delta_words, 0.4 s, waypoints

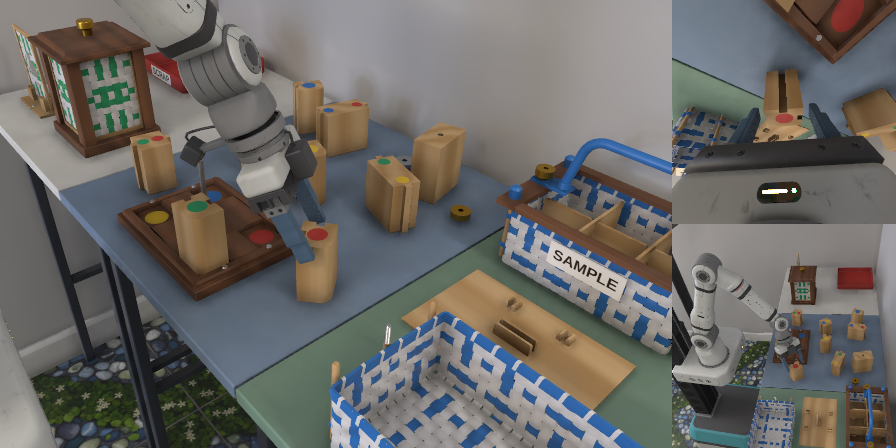R -23 426 596, 41 91 -6, 14 0 99, 70. Base. Camera 517, 1 57 82, 100 -2 0

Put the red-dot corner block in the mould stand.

R right 7 down 18 near 1 tipaway 0 close 27 B500500500
